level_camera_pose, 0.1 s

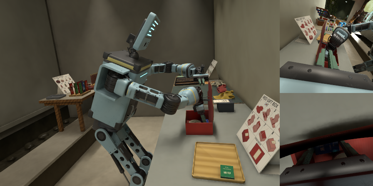R 387 521 1255, 25 96 -7, -24 -1 -97, 86. L 425 296 1407, -21 26 -94, -98 0 21, 11. Base. Camera 546, -2 22 98, 99 11 0
R597630564525596493476499403086 L606574602479526406402500521011 B500500500

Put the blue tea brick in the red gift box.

R597631564525597494476500403094
